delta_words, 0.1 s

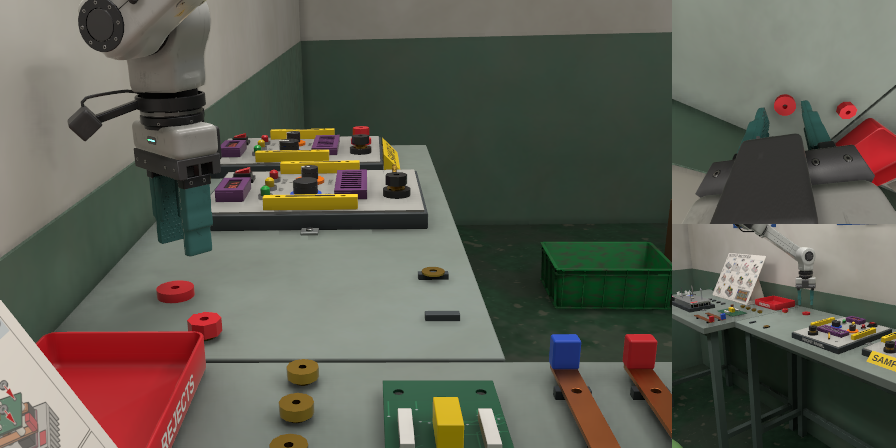R -169 245 743, 0 100 0, 65 0 -76, 48. Base. Camera 310, -1 30 95, 100 3 0

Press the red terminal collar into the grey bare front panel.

R left 10 down 16 near 9 ccw 2 B500500500
